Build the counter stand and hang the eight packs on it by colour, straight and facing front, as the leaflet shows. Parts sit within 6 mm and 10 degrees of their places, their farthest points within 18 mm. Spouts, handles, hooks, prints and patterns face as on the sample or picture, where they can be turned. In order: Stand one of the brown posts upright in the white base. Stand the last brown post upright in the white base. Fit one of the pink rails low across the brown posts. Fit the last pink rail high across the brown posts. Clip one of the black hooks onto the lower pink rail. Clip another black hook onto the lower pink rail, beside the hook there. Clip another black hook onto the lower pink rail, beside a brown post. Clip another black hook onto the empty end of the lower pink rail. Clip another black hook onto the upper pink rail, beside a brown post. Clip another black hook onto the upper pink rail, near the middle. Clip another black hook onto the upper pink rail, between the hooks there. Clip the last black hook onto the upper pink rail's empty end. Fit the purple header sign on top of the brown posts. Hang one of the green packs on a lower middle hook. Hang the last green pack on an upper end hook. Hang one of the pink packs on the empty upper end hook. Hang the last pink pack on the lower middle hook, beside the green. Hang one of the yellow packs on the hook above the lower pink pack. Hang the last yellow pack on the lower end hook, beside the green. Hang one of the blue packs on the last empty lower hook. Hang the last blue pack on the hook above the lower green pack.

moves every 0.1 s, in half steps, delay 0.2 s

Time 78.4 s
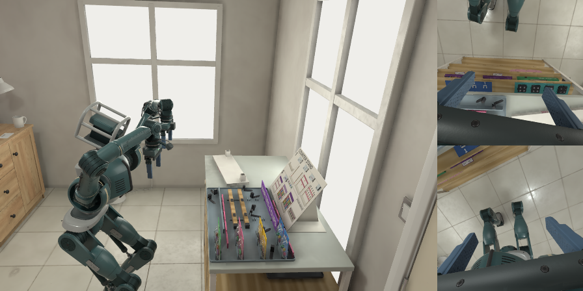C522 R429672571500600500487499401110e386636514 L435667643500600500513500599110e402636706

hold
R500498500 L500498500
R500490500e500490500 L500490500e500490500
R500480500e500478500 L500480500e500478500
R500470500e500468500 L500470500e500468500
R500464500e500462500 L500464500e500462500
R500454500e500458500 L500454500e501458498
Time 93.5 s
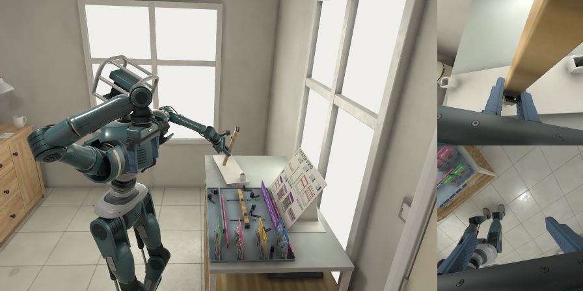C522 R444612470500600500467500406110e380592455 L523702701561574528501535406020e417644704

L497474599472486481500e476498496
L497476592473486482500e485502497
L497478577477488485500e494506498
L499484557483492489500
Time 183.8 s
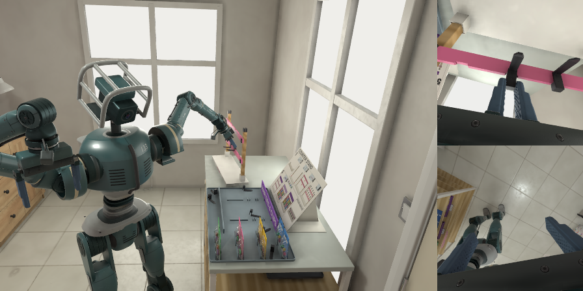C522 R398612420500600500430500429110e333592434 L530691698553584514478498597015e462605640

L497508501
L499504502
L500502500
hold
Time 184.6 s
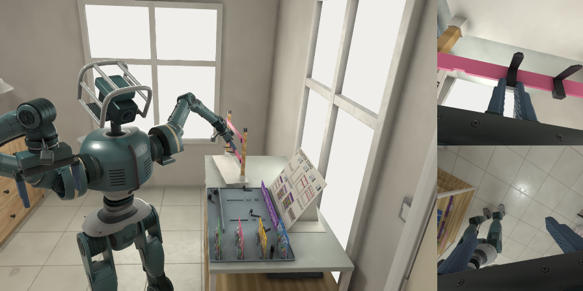C522 R398612420500600500430500429110e333592434 L529693698553584514478498598015e462606641

hold
hold
L497496501
L491490499
L477482495
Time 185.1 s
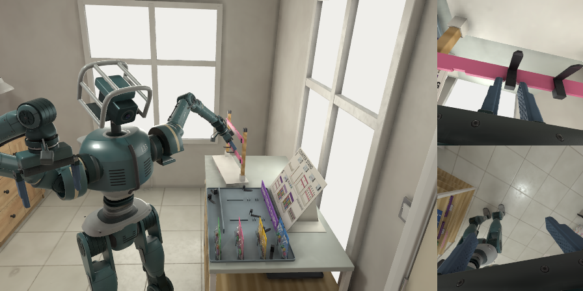C522 R398612420500600500430500429110e333592434 L529693698553584514478498598026e461606641

L466476487500500500508
L458478477502500501500
L456484461502502504500
L472498441502506508500
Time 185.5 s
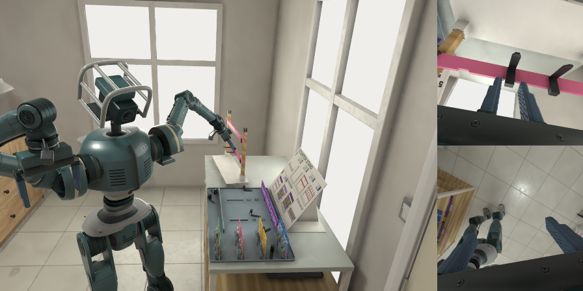C522 R398612420500600500430500429110e333592434 L524689696553584514478498598034e456600639

L491510422500508512500
L510522411500510514500
L523528403502510516500
L528530399502512516500
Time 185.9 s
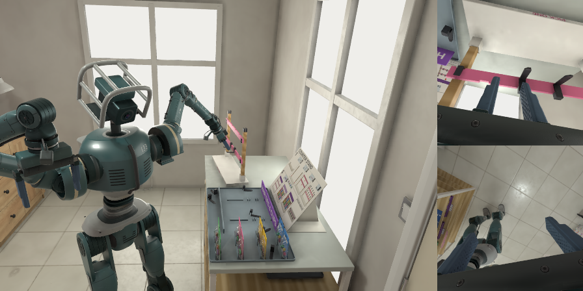C522 R398612420500600500430500429110e333592434 L519689683548587513483495598034e456591633

L528528399501512517500
L529528402501512517500
L528528399502510516500
L528528399500510514500
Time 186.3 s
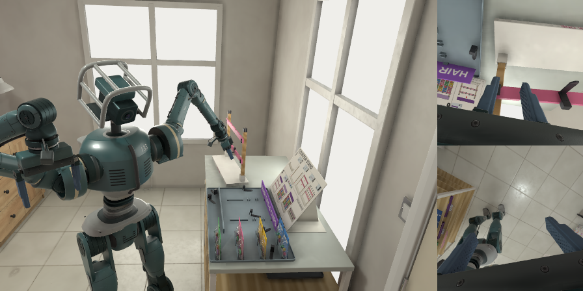C522 R398612420500600500430500429110e333592434 L525695661538592511492492599034e470585625

L527528401500512514500
L528528399499512516500
L530528400499512516500
L527528401497512515500
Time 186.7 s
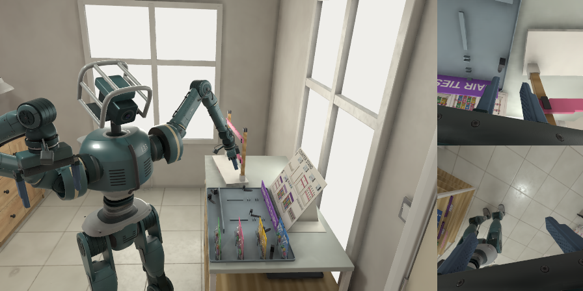C522 R398612420500600500430500429110e333592434 L531701640529595509501491600034e487584613

L527526401497512515500
L527526401497514515500
L527526401498514513500e552518429
L529526402498512513500e546520430
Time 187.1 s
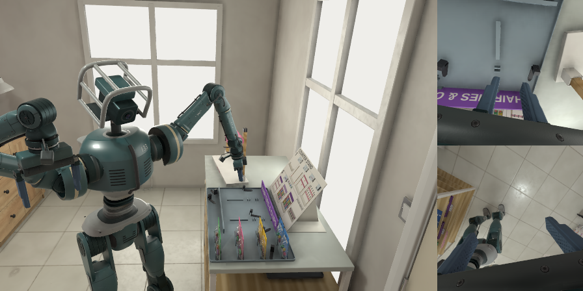C522 R398612420500600500430500429110e333592434 L538707619518598506510492599034e501586597

L526524405498512513500
L525524411497512512500
L522522419497510512500
L519518431498508511500
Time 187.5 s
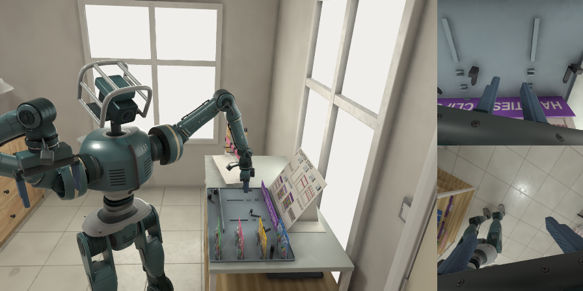C522 R398612420500600500430500429110e333592434 L543713598508600504520494598034e510591581

L516514443497506508500
L511510462497504505500
L506506476498504503500
L502502489
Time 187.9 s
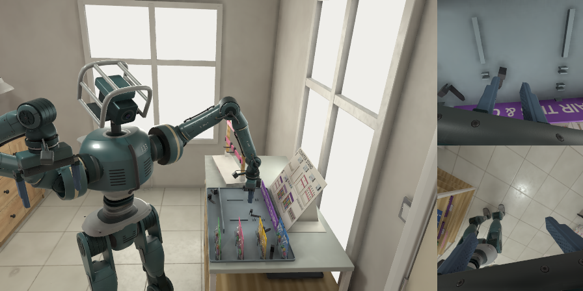C522 R398612420500600500430500429110e333592434 L547717584501600502526498597034e514595572

hold
hold
hold
hold
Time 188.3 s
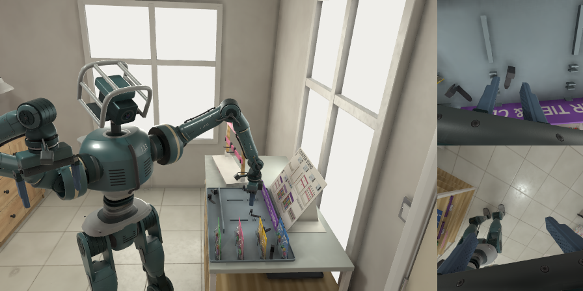C522 R398612420500600500430500429110e333592434 L548717582500600501527499596034e514595571

hold
L500504500
L500512500
L502524501
L502532501
L500538500
